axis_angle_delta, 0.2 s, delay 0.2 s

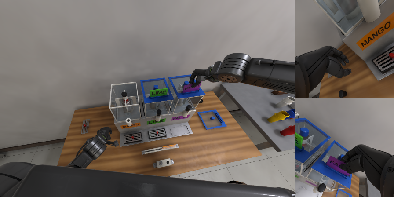R 511 -191 416, 5 7 -100, 98 19 6, 0, tips 12 34 104, 20 45 105, 6 46 104, -9 36 47, -19 36 43. L 311 256 142, 4 3 -100, -95 -32 -5, 16, tips 13 -24 105, 20 -54 105, 5 -53 105, -8 -34 56, -18 -33 50. Base. Head 5 52. Camera 127 6 770, 62 5 -79, 8 -100 0

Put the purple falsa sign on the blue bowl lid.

right position: 0.1 -0.7 -0.9; rotation: 0.97 0.24 0.00 7.4; gripper: 0.0; thumb: 0.1 1.6 -0.7; index: -0.2 -0.9 -0.4; middle: -0.1 -0.8 -0.4; ring: 0.0 0.0 0.0; little: 0.0 0.0 0.0
left position: 0.0 0.0 0.0; gripper: 1.6; thumb: 0.0 0.1 0.0; index: 0.0 0.0 0.0; middle: 0.0 0.1 0.0; ring: 0.0 0.0 0.0; little: 0.0 0.0 0.0
base: 0.0 0.0 0.0
